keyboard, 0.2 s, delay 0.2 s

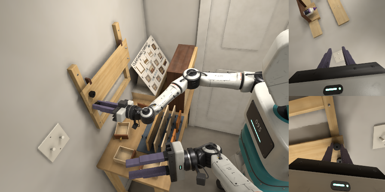R -302 638 604, -94 0 34, -32 -33 -89, 29. L -105 566 245, -99 0 -12, -3 -96 27, 44. Base. Camera 1040, -8 70 71, 99 11 0

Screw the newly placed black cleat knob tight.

R> k22 j8 x7
